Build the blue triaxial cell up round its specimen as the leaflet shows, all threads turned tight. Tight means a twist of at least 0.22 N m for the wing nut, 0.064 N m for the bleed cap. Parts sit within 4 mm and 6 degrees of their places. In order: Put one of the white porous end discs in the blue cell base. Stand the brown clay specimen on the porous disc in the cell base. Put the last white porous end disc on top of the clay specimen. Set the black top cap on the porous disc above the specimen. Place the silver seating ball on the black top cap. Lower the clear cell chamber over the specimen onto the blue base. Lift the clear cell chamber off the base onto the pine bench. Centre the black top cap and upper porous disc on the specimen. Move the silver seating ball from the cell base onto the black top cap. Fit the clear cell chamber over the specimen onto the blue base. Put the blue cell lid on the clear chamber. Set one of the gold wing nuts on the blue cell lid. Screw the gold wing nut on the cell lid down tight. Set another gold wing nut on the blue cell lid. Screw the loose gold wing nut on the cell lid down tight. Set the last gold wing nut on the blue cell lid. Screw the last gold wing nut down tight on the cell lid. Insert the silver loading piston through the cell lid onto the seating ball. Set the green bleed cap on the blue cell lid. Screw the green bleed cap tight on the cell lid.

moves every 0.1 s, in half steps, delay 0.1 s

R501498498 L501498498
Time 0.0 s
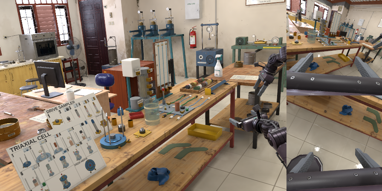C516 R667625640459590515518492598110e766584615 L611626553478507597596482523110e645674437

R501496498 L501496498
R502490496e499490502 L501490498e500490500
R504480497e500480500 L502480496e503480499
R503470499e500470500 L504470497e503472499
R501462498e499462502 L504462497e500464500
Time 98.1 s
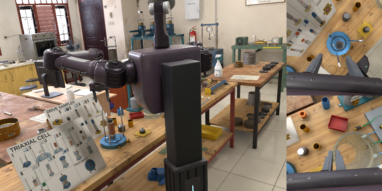C516 R491643700474588540585501553007e576555648 L431617630500599517600500503062e397536554

R501546498 L532544520488472500500e534484571
R502534496 L530564516492478498500e529506564
R502520496 L520574509496488498500e517528548
R500512496499502497521 L511576504500496500500
R500504496 L506566501
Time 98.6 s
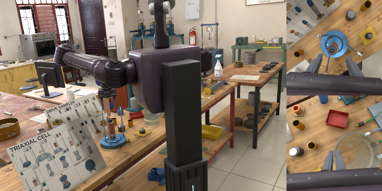C516 R491652701475588540585501552007e573560648 L437637634498599510598500520062e403539568

R501502494500500500500 L504550500
R503500495 L503528499
hold
hold
hold
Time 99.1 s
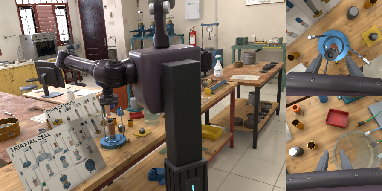C516 R491652700475588540585501553028e573560648 L438642634498599510598500520062e403543570

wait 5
R499498497 L499498497
hold
hold
L501498498
L501500498500498500505
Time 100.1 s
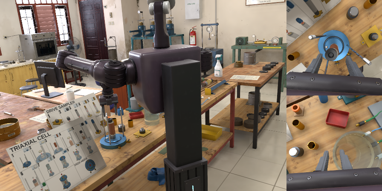C516 R491652700475588540585501553028e573560648 L437642634498599511598500520062e403543570

L501510498500492500500
L501524498500488500500
L502538496500490500500
L501544498500494500500
L501538498
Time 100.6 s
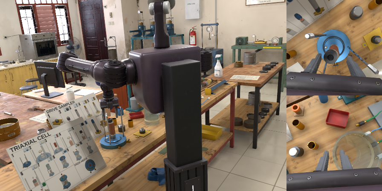C516 R491652700475588540585501553028e573560648 L437650634497599510596500528067e403547572

L501526498
L501512498
L502502496
hold
L501498498500500500470
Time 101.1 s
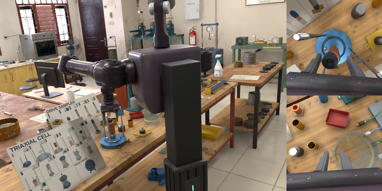C516 R491652700475588540585501553028e573560648 L437654634497599510596500528067e404549573

L501498498
hold
hold
hold
hold
L501498498500500500511
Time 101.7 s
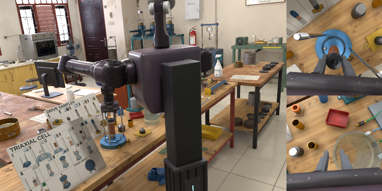C516 R491652700475588540585501553028e573560648 L437653634497599510596500528038e404549573

hold
hold
hold
hold
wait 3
L501472498
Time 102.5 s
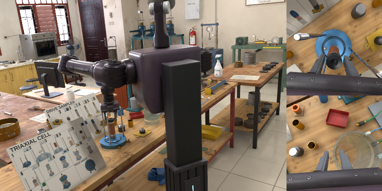C516 R491652700475588540585501553028e573560648 L437653634497599510596500528048e404549573

L501444498500500500496
L499424497504508502500e499458486
L497414496504518502492
L493414496506526501500
L490424497509530500500
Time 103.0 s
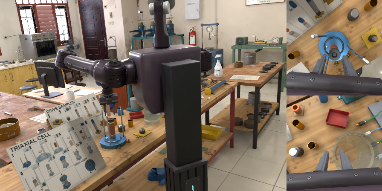C516 R491652700475588540585501553028e573560648 L437636635498599513598500519040e401539566

L487446495509534500500
L484466496509534500500
L482482495509534500500
L482492495510534499500
L483500493510534499500
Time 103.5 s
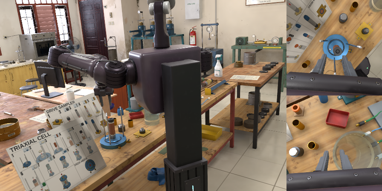C516 R491652700475588540585501553028e573560648 L432625634503598522599500486040e397537554

L482502492510534499495
L480504491511534497500
L480506491509534496491
L482506492509534496500e492508473
L483506493509534496500
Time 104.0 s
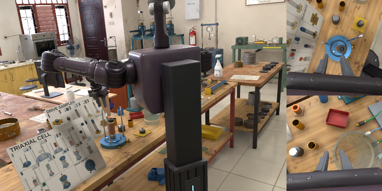C516 R491652700475588540585501553028e573560648 L427626632514595528589500455031e393541544

L482506492507534495500
L482506490508534493500
L484508491508534493500
L485510490507534492497
L485510490507534492500e498518504
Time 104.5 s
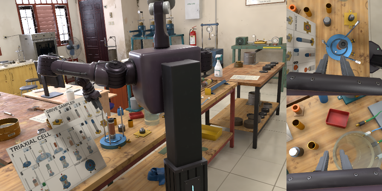C516 R491652700475588540585501553028e573560648 L422629630529591529570500429031e391544538

L487514491507534492500e499524511
L490520492507534492500
L494528494505534491500
L505550496504532493500
L518570501504526493500
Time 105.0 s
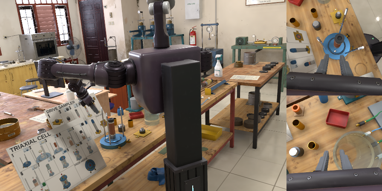C516 R491652700475588540585501553028e573560648 L418635628545587521543500410028e391548543

L523580504503518495497
L525582505502510496500
L527582506501504498500
L525578505
L520564504
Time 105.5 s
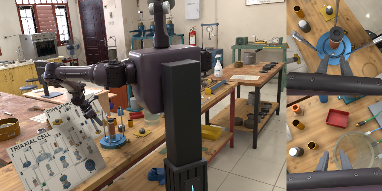C516 R491652700475588540585501553028e573560648 L424658630551585516532500405025e394557554

L516550504
L511526501
hold
hold
hold
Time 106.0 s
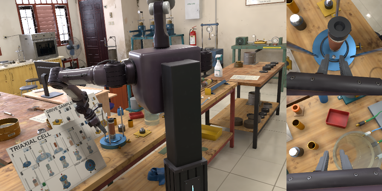C516 R491652700475588540585501553028e573560648 L427667631550585517532500405025e395561556

hold
L509518500
L516536504
L516540504
L514538503
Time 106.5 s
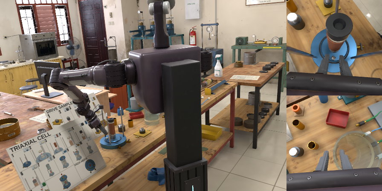C516 R491652700475588540585501553028e573560648 L429673631550585517532500405025e396565559

L509530500
L505520498
hold
hold
L501498498500500500485
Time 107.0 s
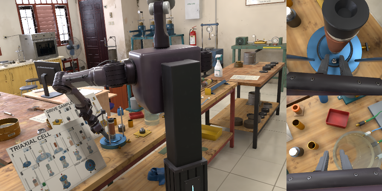C516 R491652700475588540585501553028e573560648 L430679632550585517532500405025e397568561

hold
hold
hold
hold
hold
hold
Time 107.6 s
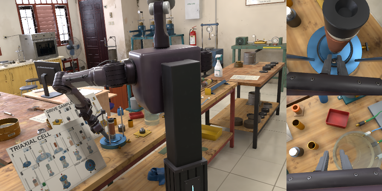C516 R491652700475588540585501553028e573560648 L430679632550585517532500405013e397568561

hold
L497482496500496500497
L491462495500494500500
L488440493
L488424493500498500500
L491414495
L495408497e491456479
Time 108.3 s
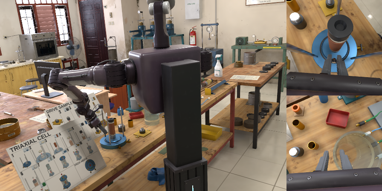C516 R491652700475588540585501553028e573560648 L427665631550585519535500406013e393559553

L501410498e495456484
L505414498
L512420502
L520430504
L536458509
